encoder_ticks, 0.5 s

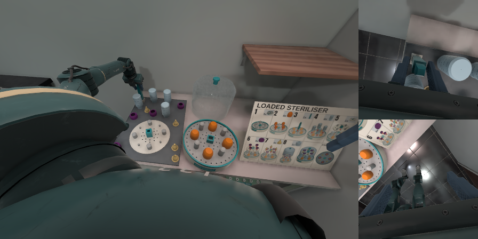R joints 106 52 -87 112 -75 101 -118, 404 -213 357, 0 0 -100, 0 -100 0, 110. L joints 59 66 -65 43 -97 58 4, 493 686 123, 30 18 -94, 49 -87 -1, 35. Torso joints 491. Base. Head 36 49. Camera 92 46 596, 53 39 -75, 59 -80 0
3252,2644,1064,3323,1197,3197,700,110,2715,2804,1309,2540,941,2711,2099,35,491,0,0,2048,2462,2602

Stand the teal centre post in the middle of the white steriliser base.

3252,2643,1064,3323,1197,3197,700,110,2715,2804,1309,2539,941,2711,2098,11,491,0,0,2048,2462,2602
